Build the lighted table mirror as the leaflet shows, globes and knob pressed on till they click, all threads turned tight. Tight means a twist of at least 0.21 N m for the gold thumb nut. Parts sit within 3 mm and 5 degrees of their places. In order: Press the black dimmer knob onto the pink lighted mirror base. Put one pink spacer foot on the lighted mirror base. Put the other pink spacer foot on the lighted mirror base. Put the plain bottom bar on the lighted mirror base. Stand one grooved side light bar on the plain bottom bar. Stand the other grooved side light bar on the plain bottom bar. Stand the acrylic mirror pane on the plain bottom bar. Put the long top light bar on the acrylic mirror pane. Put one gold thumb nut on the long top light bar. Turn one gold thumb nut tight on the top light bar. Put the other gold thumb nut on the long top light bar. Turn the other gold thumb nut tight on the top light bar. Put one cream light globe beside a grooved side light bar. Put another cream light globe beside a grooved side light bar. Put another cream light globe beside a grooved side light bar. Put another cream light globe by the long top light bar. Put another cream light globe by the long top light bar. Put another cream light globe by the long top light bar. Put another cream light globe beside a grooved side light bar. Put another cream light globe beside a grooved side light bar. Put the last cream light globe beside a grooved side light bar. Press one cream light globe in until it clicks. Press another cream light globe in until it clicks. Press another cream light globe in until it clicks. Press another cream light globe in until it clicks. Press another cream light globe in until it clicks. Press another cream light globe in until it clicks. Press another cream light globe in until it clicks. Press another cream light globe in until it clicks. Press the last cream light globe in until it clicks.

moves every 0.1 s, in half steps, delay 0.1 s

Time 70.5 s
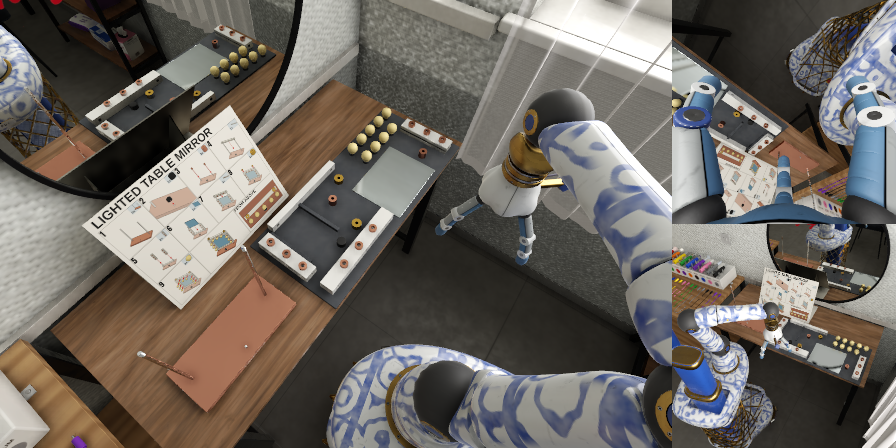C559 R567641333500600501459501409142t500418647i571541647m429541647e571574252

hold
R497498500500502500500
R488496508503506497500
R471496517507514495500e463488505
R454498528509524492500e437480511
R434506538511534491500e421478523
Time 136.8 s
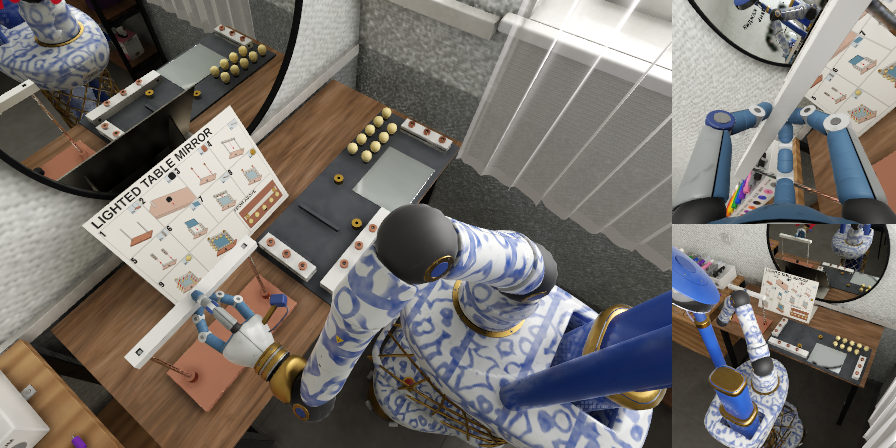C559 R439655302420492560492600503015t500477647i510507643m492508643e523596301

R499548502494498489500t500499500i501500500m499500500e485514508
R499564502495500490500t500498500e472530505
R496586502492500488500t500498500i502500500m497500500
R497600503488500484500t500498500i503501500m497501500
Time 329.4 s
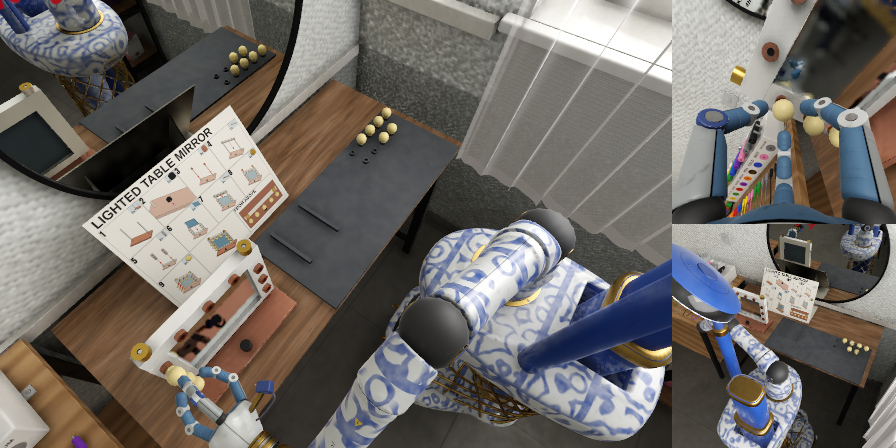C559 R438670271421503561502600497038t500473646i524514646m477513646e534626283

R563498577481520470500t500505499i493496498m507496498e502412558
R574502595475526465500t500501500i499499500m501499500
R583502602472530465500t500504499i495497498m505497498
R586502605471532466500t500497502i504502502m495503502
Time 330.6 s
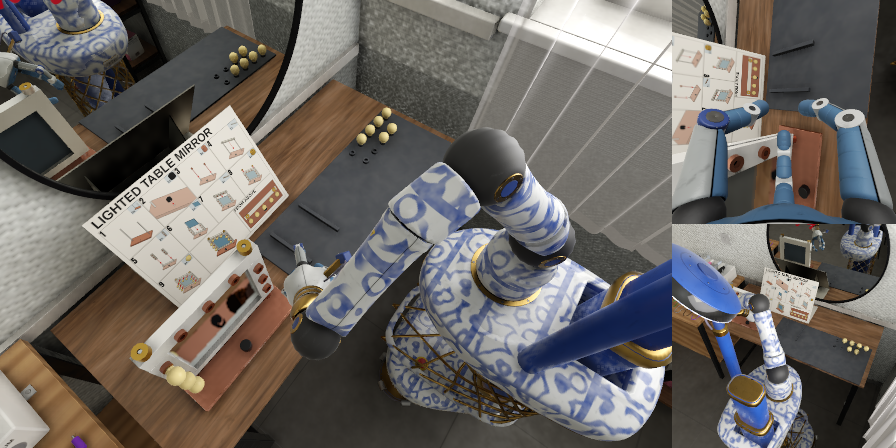C559 R485676337492568573517573433040t500472646i524514647m476514647e545587326

R534518631476560494500
R528522634473562497500
R524526636472560502500
R520528638471560506500
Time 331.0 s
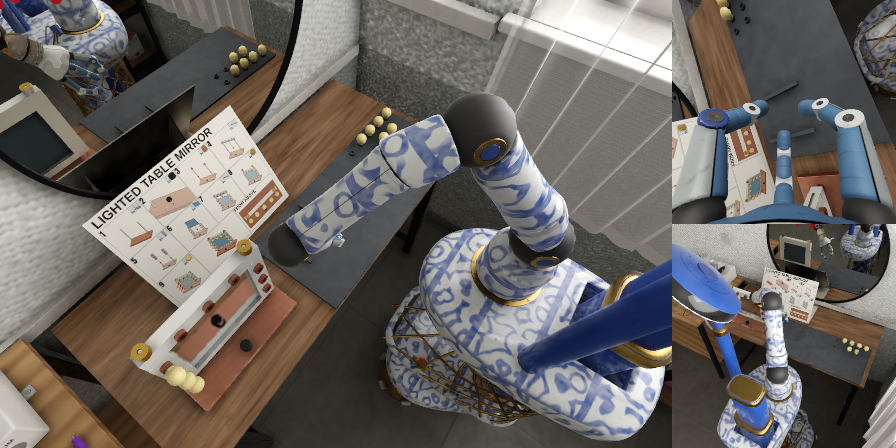C559 R491680360519579558491560421040t500472646i524514647m476514647e545586337

R519528636472558510500
R519528636474554514500
R519526636477552517500
R521522636480550520500
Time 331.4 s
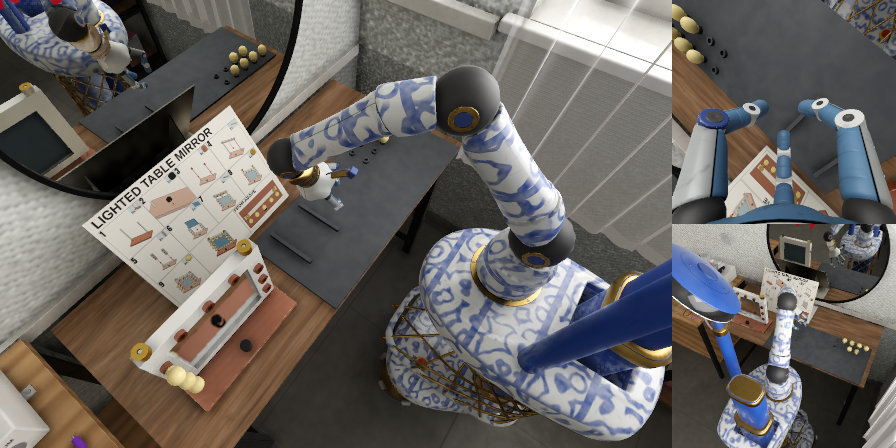C559 R496687388531590530454542422040t500472646i524514647m476514647e545590354

R526520634484546521500
R531518634487542523500
R538518632490540523500
R544518632492540525500
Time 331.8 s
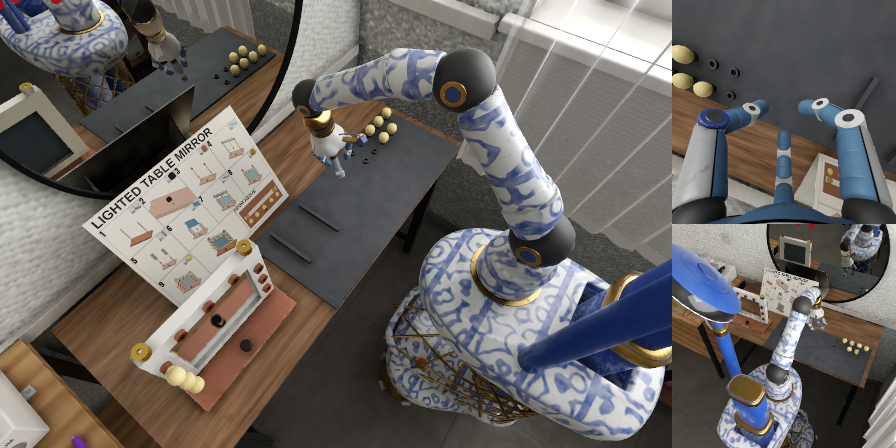C559 R502691416523597510426524438040t500472646i524514647m476514647e549595372

R549518629494538524500
R555518625499536523500
R557518614500534521500
R554520599503528518500
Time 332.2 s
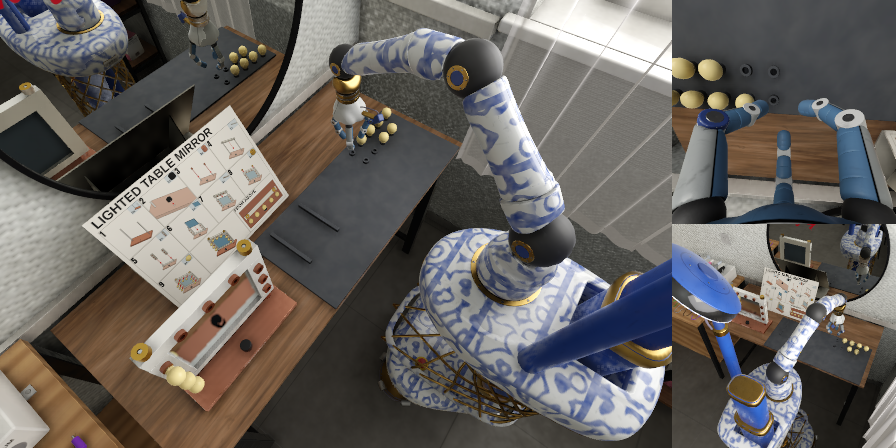C559 R512695442508600502409508460040t500472646i524514647m476514647e557600386

R543524572502520513500
R524528540502512507500
R510524516502506504500
hold
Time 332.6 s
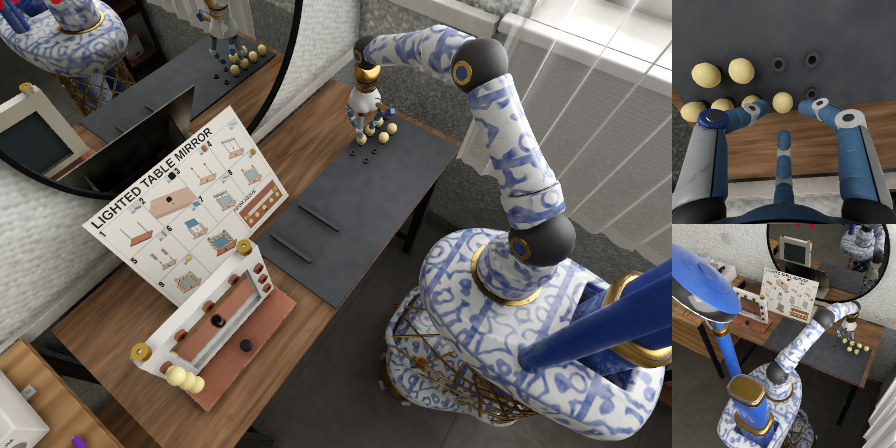C559 R520701455500600502404501472040t500472646i524514647m476514647e564606395

hold
hold
R500522500
R500542500
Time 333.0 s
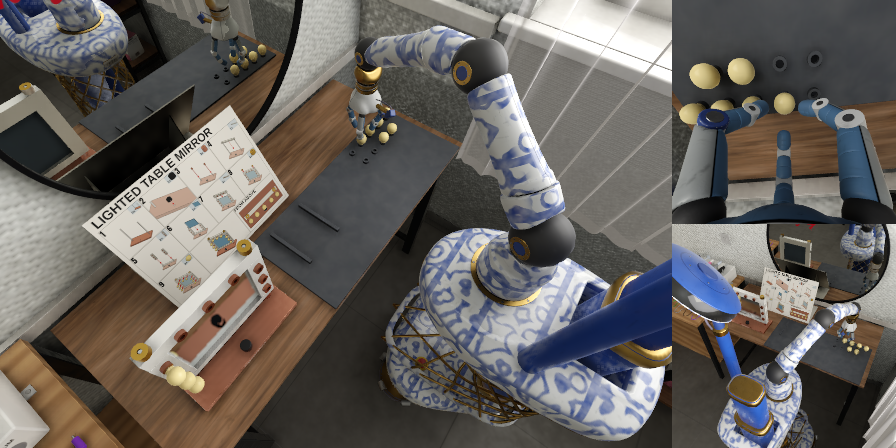C559 R520702455500600502404500472040t500472646i524514647m476514647e564607395

R498548499
R498540499500498500500
R500522500
R500508500
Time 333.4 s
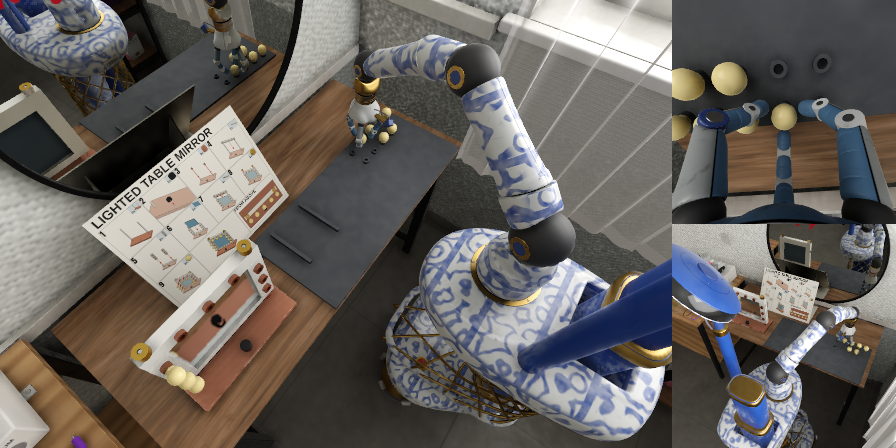C559 R520711455500600502404500471040t500472646i524514647m476514647e562610398

hold
Rt500502500i497499500m503498500
Rt500508500i495498500m505497500
Rt500510500
Rt500505500i495497500m505497500
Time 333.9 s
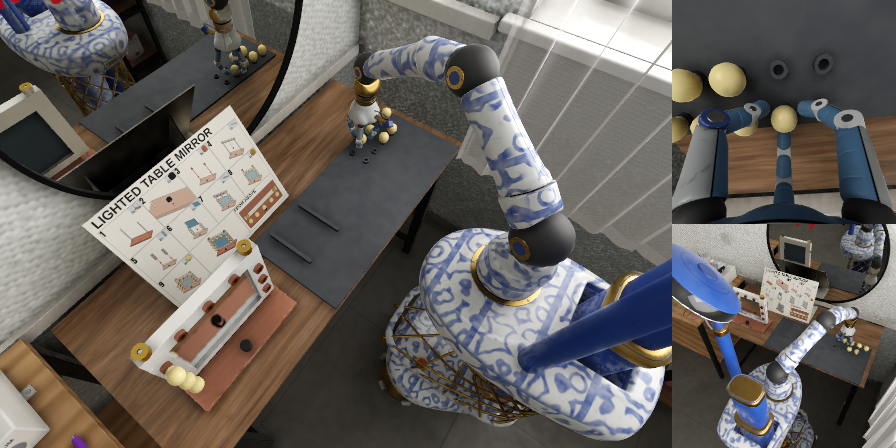C559 R520711455500600502404500471033t500476646i521513647m479512647e562610397

Rt500504500i496497500m505497500
Rt500502499i497498499m503498499
Rt500507497i493496496m508496496
Rt500510495i487493493m512493493
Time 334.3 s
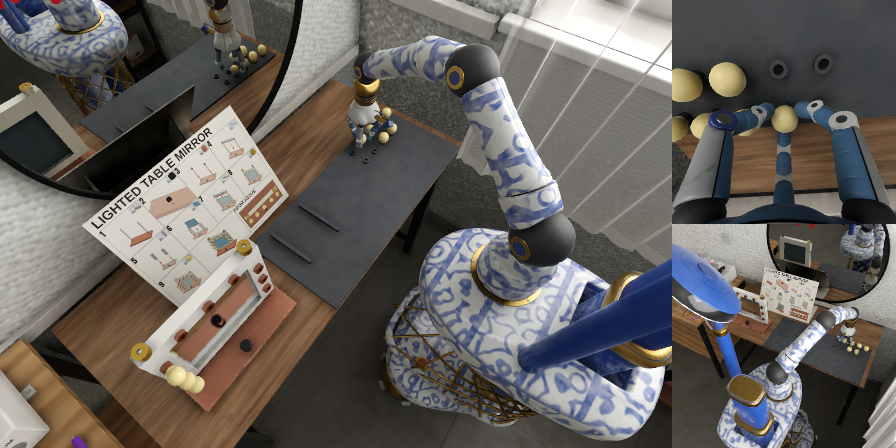C559 R519711455500600502404500471027t500479647i519511647m481511647e562610397

Rt500511495i486492493m513492493
hold
hold
R500488500
R498474499
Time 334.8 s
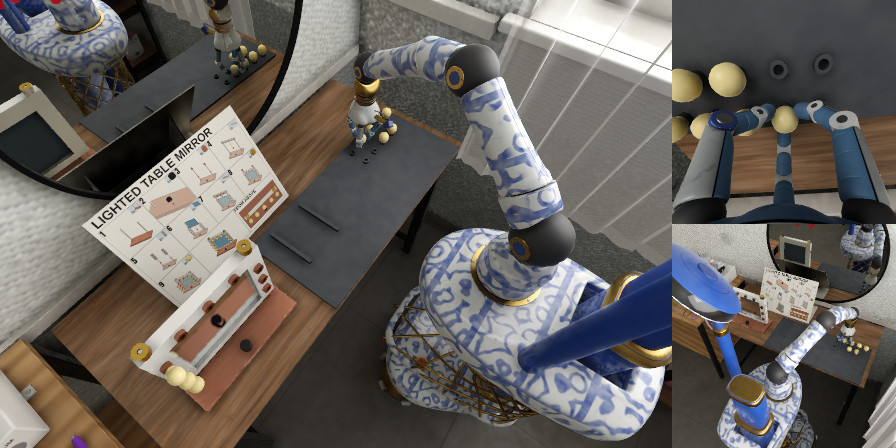C559 R520711455500600502404500471025t500481646i518511646m482510646e563610397

R495462490501496498500
R487456475501490496500
R471450448502476489500
R458446418503462484500
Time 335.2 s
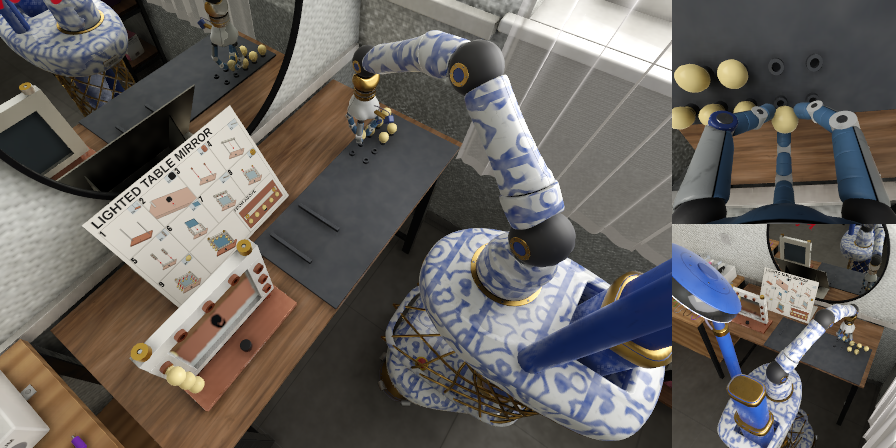C559 R518702452502600503406503467025t500481646i518511646m482510646e561604392

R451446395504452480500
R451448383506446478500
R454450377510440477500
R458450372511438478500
